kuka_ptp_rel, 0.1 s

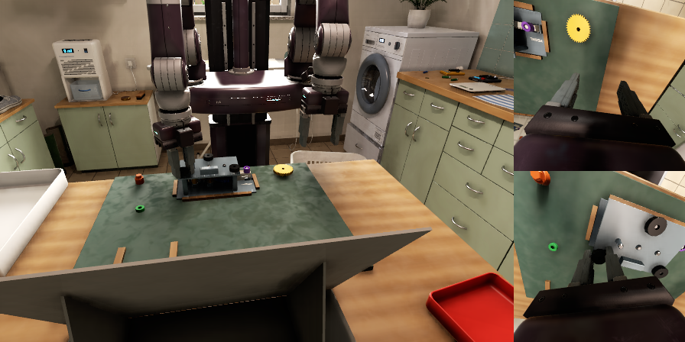R joints 2 17 32 112 1 19 -30, 371 -199 87, 0 0 -100, -46 89 0, 25. L joints -9 11 26 112 2 31 7, 381 133 147, 0 -2 -100, 1 100 -2, 70. Torso joints 783. Base. Camera 1026 -135 444, -86 15 -49, 17 99 1

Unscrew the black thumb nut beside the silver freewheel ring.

R: PTP_REL {A1 -0.10, A2 -0.01, A3 0.05, A4 -0.09, A5 -0.35, A6 0.11, A7 -11.48}
R: GRIP(19.0)
